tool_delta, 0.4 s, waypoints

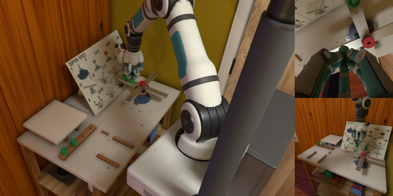R -24 774 1080, -1 100 0, 94 1 -34, 4, tips 0 -10 146, 9 -3 145, 6 8 146, -6 8 146, -10 -3 145. Base. Camera 952, 4 65 76, 100 -7 0

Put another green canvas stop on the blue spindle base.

R612537497500500504504t500518488i477507482m486479482r514481484l523507483 B500500500
